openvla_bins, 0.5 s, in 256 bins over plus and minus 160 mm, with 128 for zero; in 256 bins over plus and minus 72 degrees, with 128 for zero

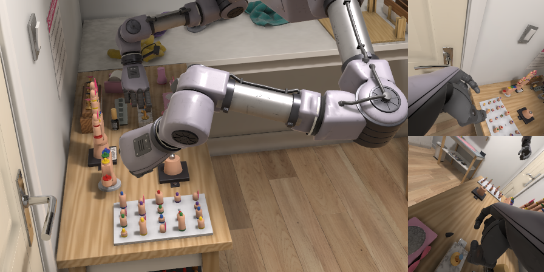R -180 -79 2037, 5 88 47, 21 45 -87, 13, tips 15 27 108, 23 66 109, 5 43 74, -11 40 66, -27 38 60. L -107 32 1303, 12 26 96, 98 -20 -6, 24, tips 15 -20 125, 23 -73 125, 5 -43 74, -11 -40 66, -27 -38 59. Base. Camera 949, -5 -88 -47

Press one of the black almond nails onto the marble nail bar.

128 128 128 128 128 128 35 128 128 128 128 128 128 128 128 128 128 128 128 128 128 128 128 128 128 128 128 128 62 128 128 128 128 128 128 128 128 128 128 128 128 128 128 128 107 130 128
